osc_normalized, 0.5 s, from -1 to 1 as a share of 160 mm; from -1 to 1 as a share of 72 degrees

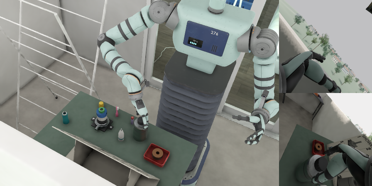R 397 -136 125, 0 0 -100, 64 77 0, 74, tips 13 -3 104, 20 82 107, 5 86 106. L 475 260 406, 64 -75 14, -76 -65 -1, 81, tips 13 10 103, 18 -89 104, 3 -89 105. Base. Camera 1198 174 1188, -64 -27 -72, -44 90 6

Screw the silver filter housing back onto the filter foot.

[-0.002, -0.005, -0.179, -0.006, -0.002, 0.008, -0.70, 0.000, 0.012, 0.000, -0.003, 0.025, -0.005, -0.001, -0.045, 0.000, 0.000, 0.000, 0.000, 0.000, 0.000, 0.000, -1.00, 0.000, 0.000, 0.000, 0.000, 0.000, 0.000, 0.000, 0.000, 0.000, 0.000, 0.000, 0.000]
